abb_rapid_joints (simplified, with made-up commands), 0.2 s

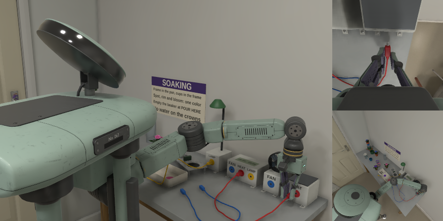R joints 20 105 87 64 78 99 114, 604 -505 62, 1 0 -100, -34 -94 0, 13. Torso joints 612. Base. Camera -497 -547 603, 88 42 -23, 44 -90 0
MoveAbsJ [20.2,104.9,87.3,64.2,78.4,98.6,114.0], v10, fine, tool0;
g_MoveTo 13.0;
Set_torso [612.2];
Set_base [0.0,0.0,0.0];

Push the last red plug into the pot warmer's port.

MoveAbsJ [20.8,104.4,87.7,62.6,79.1,97.9,116.2], v60, fine, tool0;
g_MoveTo 0.4;
